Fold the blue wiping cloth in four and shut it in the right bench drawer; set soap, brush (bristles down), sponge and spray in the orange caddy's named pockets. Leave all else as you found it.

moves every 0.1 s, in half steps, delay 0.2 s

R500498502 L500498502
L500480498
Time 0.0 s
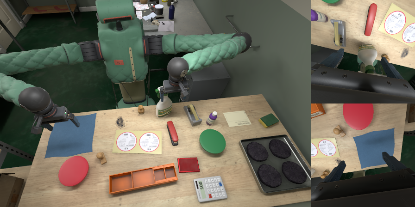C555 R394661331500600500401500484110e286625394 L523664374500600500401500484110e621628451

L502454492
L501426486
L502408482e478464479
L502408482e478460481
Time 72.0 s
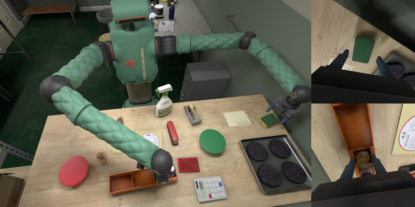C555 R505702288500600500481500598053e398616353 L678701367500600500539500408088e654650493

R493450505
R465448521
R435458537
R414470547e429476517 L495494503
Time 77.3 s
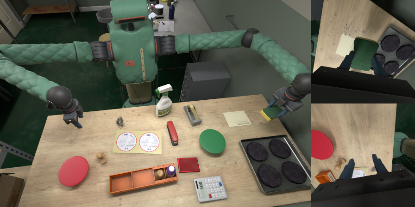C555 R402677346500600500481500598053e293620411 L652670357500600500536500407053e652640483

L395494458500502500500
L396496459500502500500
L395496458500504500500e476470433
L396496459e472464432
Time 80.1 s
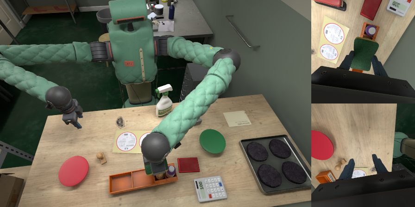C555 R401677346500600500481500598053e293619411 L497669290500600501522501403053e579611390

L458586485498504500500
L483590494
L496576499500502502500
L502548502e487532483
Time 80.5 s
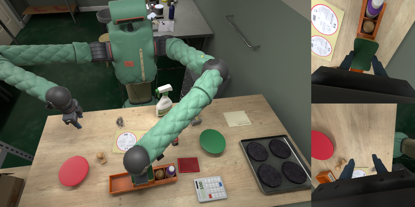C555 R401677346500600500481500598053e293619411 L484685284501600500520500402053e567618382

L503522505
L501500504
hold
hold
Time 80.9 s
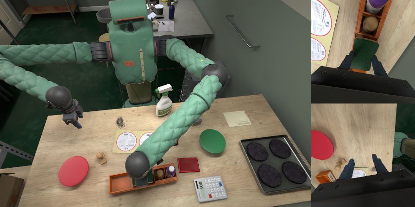C555 R401677346500600500481500598053e293619411 L484694284500600500519500402053e567623380

hold
hold
hold
L503498503
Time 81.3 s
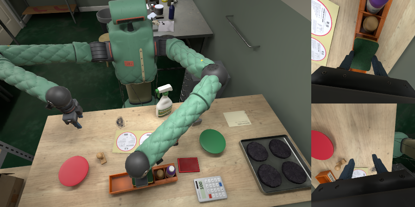C555 R401677346500600500481500598053e293619411 L484694284500600500519500402053e567623380

L505500503
L505500503
hold
L503496503
hold
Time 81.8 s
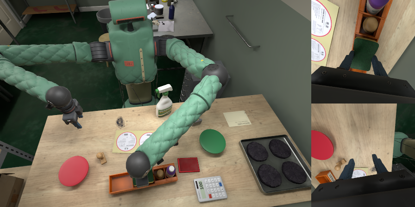C555 R401677346500600500481500598053e293619411 L485695284500600500519500402053e568624380

hold
L501506504500502500500
L501520504
L501528504
L502530502
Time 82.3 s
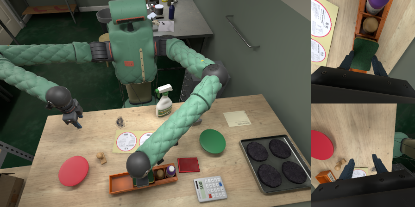C555 R401677346500600500481500598053e293619411 L485696284500600500518500402053e568624380

L502526502
L501518504
L501506504
hold
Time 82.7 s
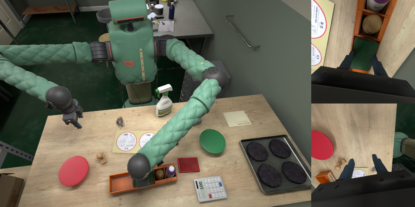C555 R401677346500600500481500598053e293619411 L485703284500600501518501402053e568628379

hold
L502498502500500500521
hold
hold
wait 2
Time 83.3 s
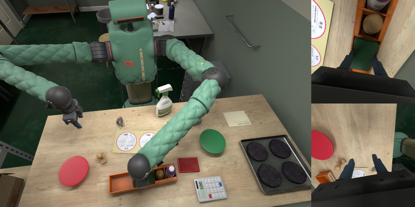C555 R401677346500600500481500598053e293619411 L484703284500600501518500402053e568628379

hold
L503486505
L503464507
L506442518
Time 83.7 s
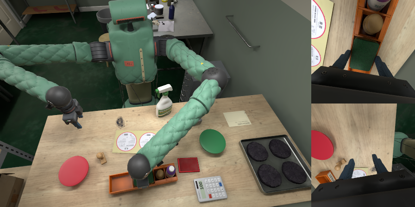C555 R401677346500600500481500598053e293619411 L485703285500600501518501402074e568628379

L514428546498496500500
L522420568498494500500e536456532
L524418577500494500500e535454534
L522418577502492500500e535458536
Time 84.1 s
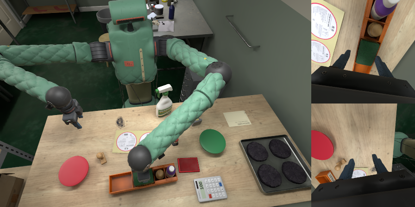C555 R401677346500600500481500598053e293619411 L487689293500600499521499402074e575619385

L520422574502492500500
L522422575502494500500
L524422577502494500500
L524418579500492500500
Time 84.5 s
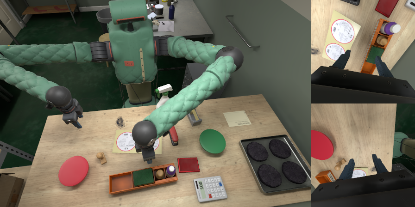C555 R401677346500600500481500598053e293619411 L491674307500600500525500403074e582610393

L524418579500492500500e529462543
L524420579502494500500e527462545
L525424583502494500500
L525434583502492500500
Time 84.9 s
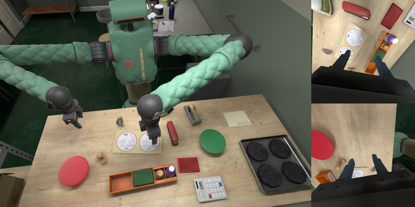C555 R401677346500600500481500598053e293619411 L496658323500600499530499405074e592602404

L527442590502490500500
L530456597500490500500e538482551
L531470601500490500500e541486556
L532482605502490500500e543494555
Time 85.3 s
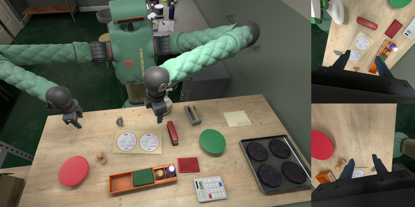C555 R401677346500600500481500598053e293619411 L501645341500600499536500407074e601595417

L532494607502492500500e545502555
L531498603502492500500e546506553
L531502603502490500500e544510553
L529502599502490500500e540510552
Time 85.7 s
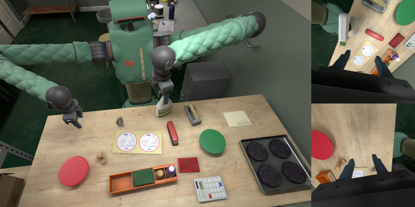C555 R401677346500600500481500598053e293619411 L508642366500600499543499410074e614592435

L525502581502492500500e531510544
L518500557
L510500531500498498500
hold
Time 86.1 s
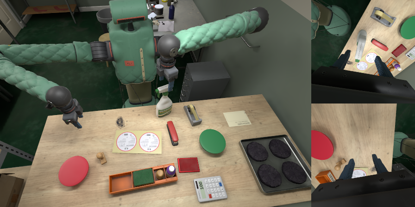C555 R401677346500600500481500598053e293620411 L512643382500600500548500412074e621593445

hold
hold
hold
L503512507500502502488
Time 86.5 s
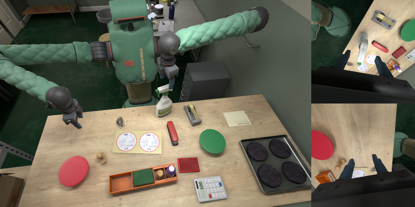C555 R401677346500600500481500598053e293620411 L513643384501600500548500412074e622594447

L501530506500506502500
L501542504500506500500
L502544502
L502540502e501514484
